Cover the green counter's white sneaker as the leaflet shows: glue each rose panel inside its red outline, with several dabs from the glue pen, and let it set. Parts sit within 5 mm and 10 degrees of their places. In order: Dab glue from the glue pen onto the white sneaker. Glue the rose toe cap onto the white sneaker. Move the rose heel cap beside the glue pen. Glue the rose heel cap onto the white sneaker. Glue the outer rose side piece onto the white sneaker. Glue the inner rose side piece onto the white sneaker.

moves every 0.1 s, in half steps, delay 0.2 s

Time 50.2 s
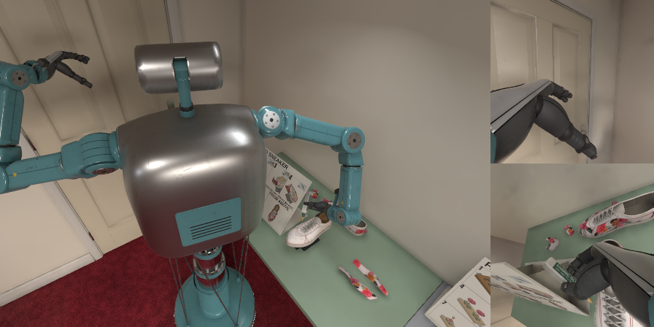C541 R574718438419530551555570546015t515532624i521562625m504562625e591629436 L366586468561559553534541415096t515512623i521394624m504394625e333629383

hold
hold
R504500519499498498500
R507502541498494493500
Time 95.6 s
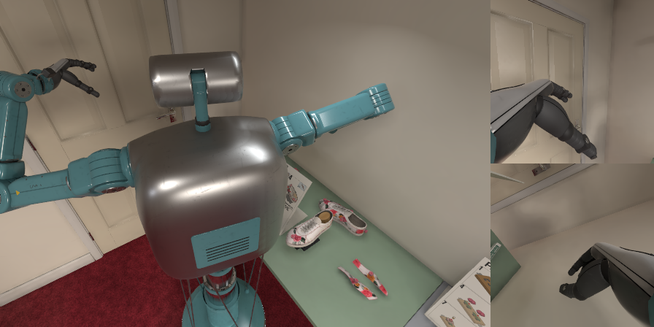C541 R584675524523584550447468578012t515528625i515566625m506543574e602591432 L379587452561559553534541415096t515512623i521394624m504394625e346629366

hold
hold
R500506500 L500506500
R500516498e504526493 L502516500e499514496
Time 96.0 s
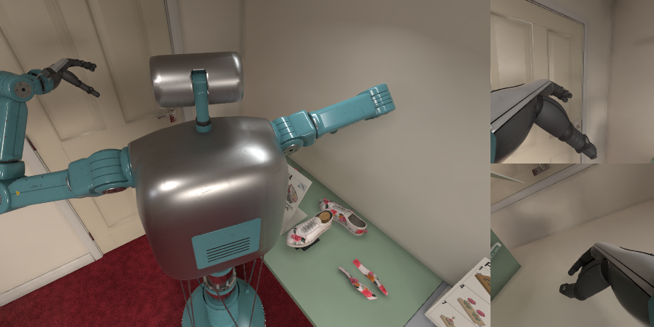C541 R584675523523584550447468578012t515528625i515566625m506543574e602591432 L380586451561559553534541415096t515512623i521394624m504394625e346629366

R500532500e507546487 L500530502e497526495
R498546501e506556491 L500546502e497540495
R500554502e503560495 L500554502e501550496
R500552500e503556497 L500552500e500550500
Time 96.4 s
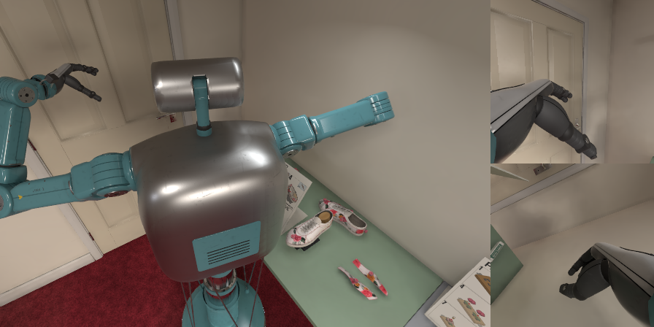C541 R585680523523584550447468578012t515528625i515566625m506543574e603597431 L380591451561559553534541415096t515512623i521394624m504394625e346632365

R502544500e501548496 L500544500e498544501
R500544498e501548496 L500544500e498542501
R500542500e501546496 L498542500e498542501
R500542500e501546496 L500542500e497544503
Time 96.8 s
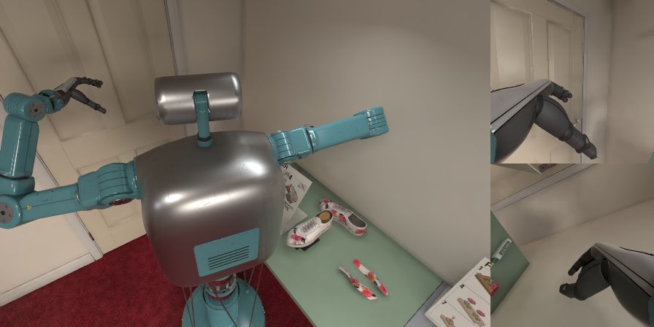C541 R585692523523584550447468578012t515528625i515566625m506543574e604611430 L380603452561559553534541415096t515512623i521394624m504394625e346645365

R500546500e501548496 L500544500e497546503
R500544500e501550496 L500544500e497546503
R500542500e501548494 L500542500e497544503
R500534500e500544490 L500536498e495536503
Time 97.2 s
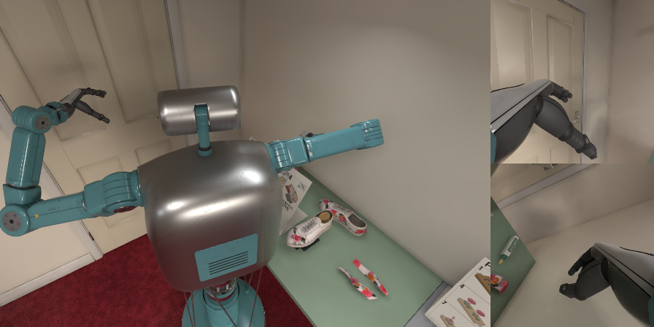C541 R585701523523584550447468578012t515528625i515566625m506543574e604619429 L380612452561559553534541415096t515512623i521394624m504394625e346653366

R500522500e501536488 L500524498e494524501
Re500518490 L500508498
hold
R500500498
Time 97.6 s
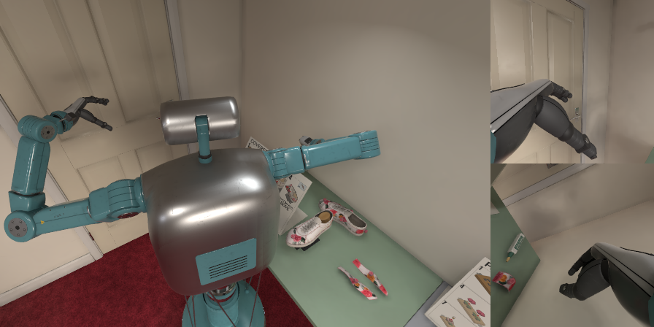C541 R585707523523584550447468578012t515528625i515566625m506543574e604628427 L380618451561559553534541415096t515512623i521394624m504394625e345661366

hold
hold
R496500499507498498500
R493500496514494495500
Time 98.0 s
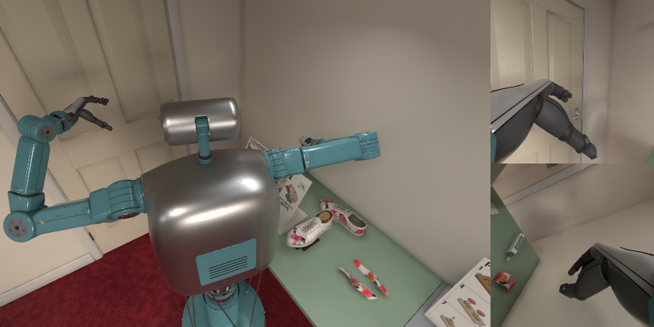C541 R585706523523584550447468578012t515528625i515566625m506543574e604629427 L380618451561559553534541415096t515512623i521394624m504394625e344660366

R485498492520490493500
R482500489527486492500e508532477
R481510493528480488500e505538489
R484524498522476485500
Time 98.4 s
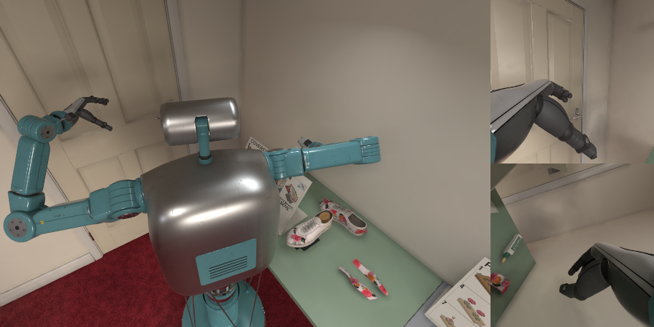C541 R582706522524576560441462571012t515528625i515566625m506543574e605632424 L380618451561559553534541415096t515512623i521394624m504394625e344660366

R490542506515472481500
R493552511510470478500 L500500500
R497558514506470475500
R499560514504472476500
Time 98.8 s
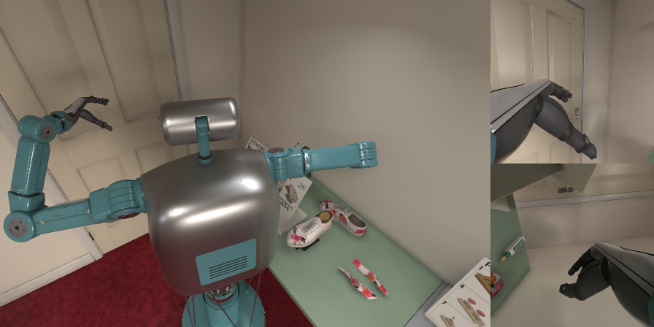C541 R580712523519563575425460553012t515528625i515566625m506543574e605638426 L380618451561559553534541415096t515512623i521394624m504394625e344660366

R499562514502472476500
R499560514502470476500
R498558516504470476500
R500558516504472476500
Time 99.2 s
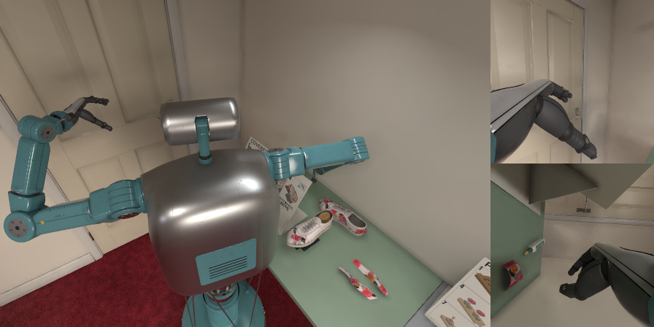C541 R579724526513558580409474534012t515528625i515566625m506543574e603643438 L380618451561559553534541415096t515512623i521394624m504394625e345661366

R501558515504474476500
R499554512503476478500
R500546510502484484500
R499538506500492492500
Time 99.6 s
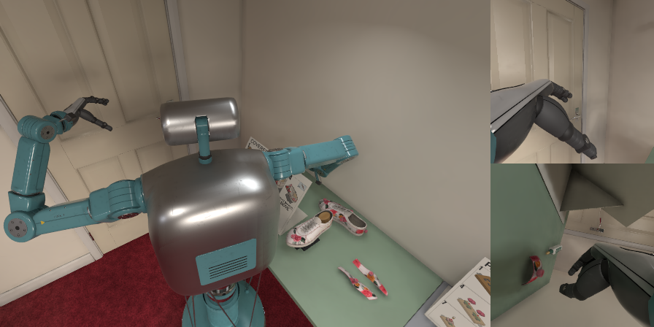C541 R578737530505554584401490513012t515528625i515566625m506543574e598650448 L380618451561559553534541415096t515512623i521394624m504394625e345661366

R500522502
hold
hold
hold
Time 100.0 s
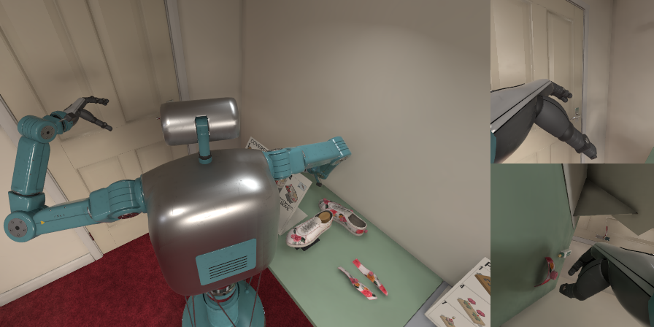C541 R578743531503554584400496507012t515528625i515566625m506543574e594656454 L380618451561559553534541415096t515512623i521394624m504394625e345661366

R500512500
R500524498
R499528498
R500522500
R500518500
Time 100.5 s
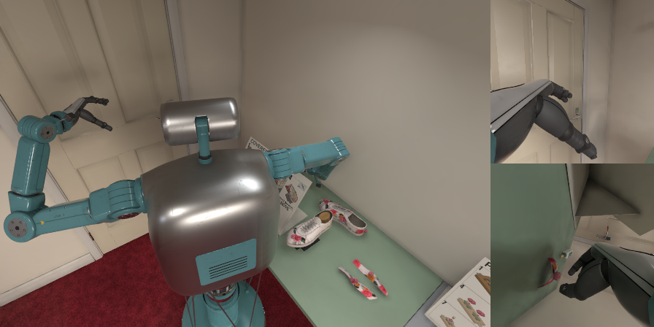C541 R578746531503554584400495507012t515528625i515566625m506543574e593658455 L380618451561559553534541415096t515512623i521394624m504394625e345661366

R500516500
R500510500
R500504500
hold
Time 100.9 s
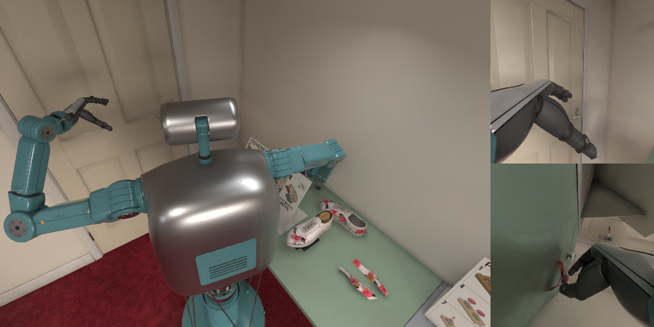C541 R578750531503554584400496507012t515528625i515566625m506543574e591661457 L380618451561559553534541415096t515512623i521394624m504394625e345661366

Rt499507499i500496500
hold
hold
Rt500504500i500496500
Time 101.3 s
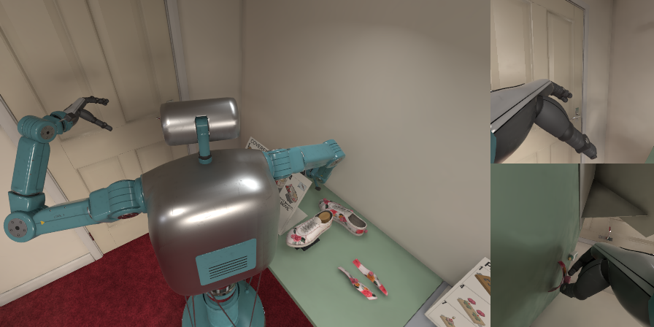C541 R578750531504554584400496507008t515531625i515564625m506543574e590662457 L380618451561559553534541415096t515512623i521394624m504394625e345661366

Rt501500500i500499500
Rt501502499i501497499m500500498
Rm500500497
Rt500505499i500496499m500500497
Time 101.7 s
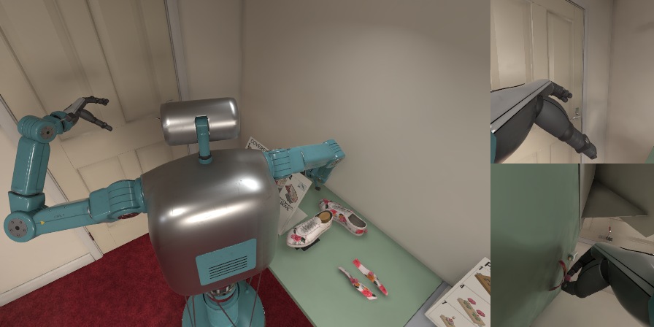C541 R578750531504554584400496507005t515533625i515563625m506543574e590662457 L380618451561559553534541415096t515512623i521394624m504394625e345661366

Rm500500497
Rm500500497
hold
R500490500m500500498
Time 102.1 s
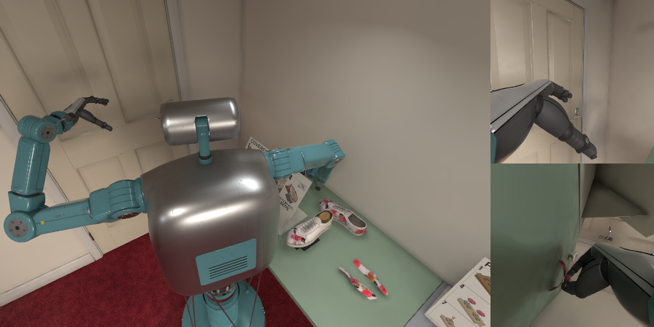C541 R578750531504554584400496507004t515534624i515562625m507544571e590662457 L380618451561559553534541415096t515512623i521394624m504394625e345661366

R500470500
R503456495498504501500
R506456485493512504500
R510464476490522506500
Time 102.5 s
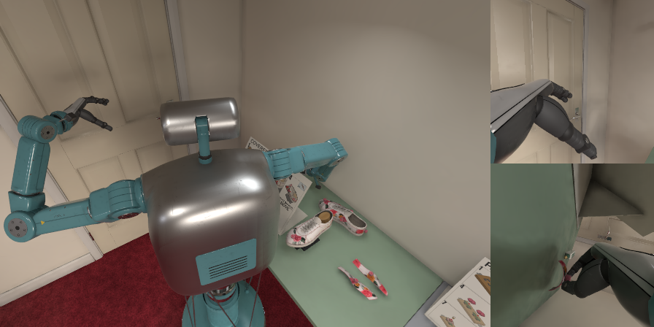C541 R578746531504554584400496508004t515534624i515562625m507544568e592659456 L380618451561559553534541415096t515512623i521394624m504394625e345661366

R513476470488528507500
R515484464484530508500
R516484461484530508500
R517478457482530508500
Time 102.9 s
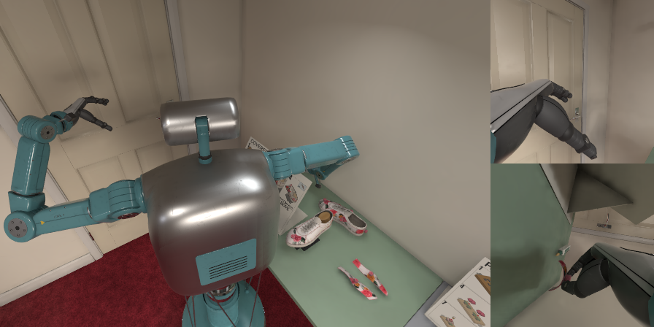C541 R581740525515561578403492525004t515534624i515562625m507544568e598650448 L380618451561559553534541415096t515512623i521394624m504394625e345661366

R518472453478530507500
R519464447476528506500e522460427
R520454443473524508500
R519448437471522507500
